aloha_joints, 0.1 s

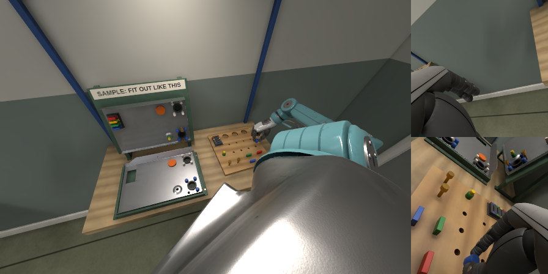R joints -41 55 45 69 106 -75 -90, 196 -631 86, 0 0 -100, 79 61 -1, 3, tips 15 33 124, 16 59 126, 7 44 70. L joints 11 65 -5 144 49 -88 49, 362 302 255, 0 0 -100, -100 0 0, 96, tips 15 12 123, 21 -106 124, 4 -106 125. Torso joints 436. Base. Head -50 46. Camera 84 -62 633, 45 -53 -72, -76 -65 0
[0.188, 1.141, -0.089, 2.512, 0.850, -1.541, 0.858, 1.00, 0.015, 0.012, 0.123, 0.021, -0.106, 0.124, 0.004, -0.106, 0.125, -0.711, 0.964, 0.792, 1.203, 1.844, -1.312, -1.568, 0.03, 0.015, 0.033, 0.124, 0.016, 0.059, 0.126, 0.007, 0.044, 0.070, 0.436, 0.000, 0.000, 0.000, -0.869, 0.804]

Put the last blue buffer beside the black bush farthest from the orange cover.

[0.189, 1.140, -0.090, 2.511, 0.850, -1.541, 0.858, 1.00, 0.015, 0.012, 0.123, 0.021, -0.106, 0.124, 0.004, -0.106, 0.125, -0.808, 0.893, 0.821, 1.466, 1.812, -1.224, -1.412, 0.00, 0.016, 0.048, 0.120, 0.019, 0.043, 0.120, 0.007, 0.044, 0.067, 0.435, 0.000, 0.000, 0.000, -0.869, 0.804]
